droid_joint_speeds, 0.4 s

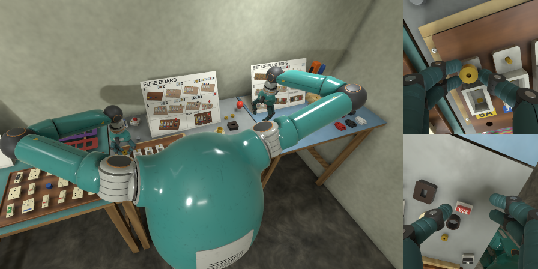R joints 73 115 -70 123 -74 77 3, 304 -446 172, 1 0 -100, -93 -38 -1, 47, tips 0 -33 145, 12 32 147, -12 32 147. L joints 76 74 -76 123 -95 78 -44, 369 239 62, 0 0 -100, -35 -94 0, 20, tips 0 18 145, 12 -19 146, -12 -19 146. Torso joints 485. Base. Camera -331 162 856, 63 -28 -72, -35 -93 6

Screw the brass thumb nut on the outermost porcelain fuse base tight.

[0.00, 0.00, 0.00, 0.00, 0.00, 0.00, 0.00, 0.62, 0.000, 0.000, 0.000, 0.000, 0.000, 0.000, 0.000, 0.000, 0.000, 0.02, 0.00, -0.04, -0.01, 0.00, -0.02, 0.57, 0.83, 0.000, 0.005, 0.003, 0.000, 0.011, 0.000, 0.000, -0.006, 0.003, 0.001, 0.000, 0.000, 0.000]
